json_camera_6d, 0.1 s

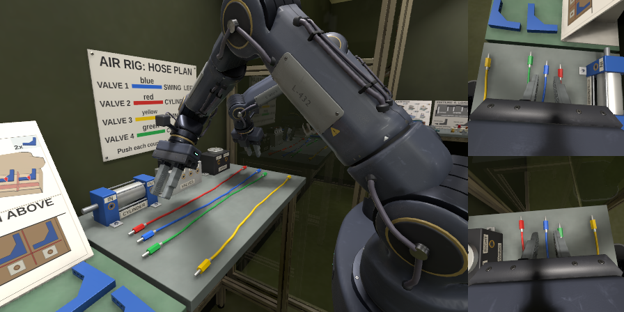R 79 -12 919, 30 67 68, 85 13 -51, 28. L -170 84 545, -31 91 -27, -85 -14 51, 28. Base. Camera 320, 1 -97 -26
{"right": {"position": [0.079, -0.012, 0.919], "rotation": [0.428, -0.733, 0.529, 0.853, 0.134, -0.505], "gripper": 0.028}, "left": {"position": [-0.170, 0.084, 0.545], "rotation": [-0.432, -0.385, -0.815, -0.847, -0.137, 0.514], "gripper": 0.028}, "base": [0.000, 0.000, 0.000]}

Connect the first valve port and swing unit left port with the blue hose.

{"right": {"position": [0.085, 0.011, 0.939], "rotation": [0.434, -0.732, 0.526, 0.848, 0.134, -0.513], "gripper": 0.028}, "left": {"position": [-0.180, 0.114, 0.541], "rotation": [-0.430, -0.382, -0.818, -0.847, -0.143, 0.512], "gripper": 0.028}, "base": [0.000, 0.000, 0.000]}
